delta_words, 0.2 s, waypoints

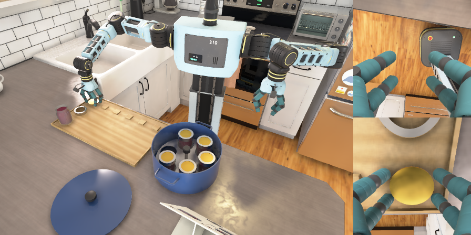R -457 728 1027, 0 100 0, -86 0 51, 50, tips 19 -34 131, 19 33 131, -19 34 131, -19 -33 131. L 353 534 708, 0 100 0, -94 0 35, 38, tips 18 27 131, 19 -27 131, -19 -27 131, -19 27 131. Base. Camera 754, 0 64 77, 100 -1 0

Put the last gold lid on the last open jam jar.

R right 0 close 10t500505500i500495500m500495500r500505500 L right 0 close 1t500500500i500499500m500500500r500500500 B500500500
